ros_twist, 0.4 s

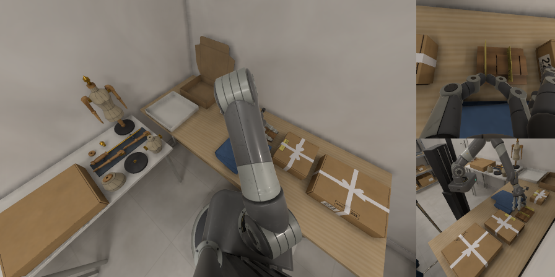R 679 -36 63, 47 -32 -82, -48 -87 6, 0, tips 0 -11 176, 30 118 162, 0 10 177, -30 117 163. Base. Camera 9 172 836, 54 12 -83, 22 -97 0

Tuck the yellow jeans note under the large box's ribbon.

twist: {linear: {x: 0.000, y: 0.000, z: 0.085}, angular: {x: 0.00, y: 0.00, z: 0.00}}
gripper: {position: 0.000}
thumb: {thumb_x: 0.000, thumb_y: 0.003, thumb_z: 0.001}
index: {index_x: 0.000, index_y: -0.025, index_z: 0.017}
middle: {middle_x: 0.000, middle_y: 0.000, middle_z: 0.000}
ring: {ring_x: 0.000, ring_y: -0.018, ring_z: 0.013}
cmd_vel: {linear: {x: 0.000, y: 0.000}, angular: {z: 0.000}}
